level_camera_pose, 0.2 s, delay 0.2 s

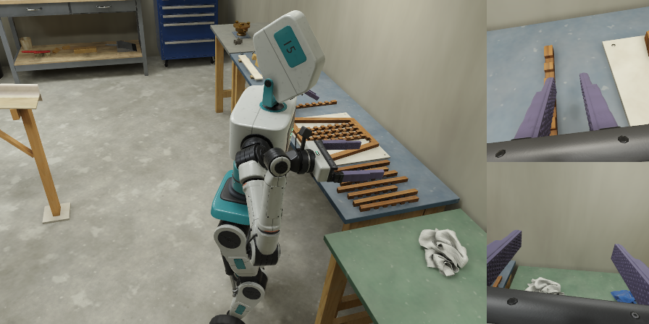R 364 637 919, 98 7 20, 20 1 -98, 128. L 453 1051 2136, 80 55 23, 28 -1 -96, 34. Base. Camera 1130, 2 58 81, 100 -4 0
R591659480598507520520501402128 L613763784580555523528499404034 B500500500

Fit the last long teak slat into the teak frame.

L610763794580555524529500404034
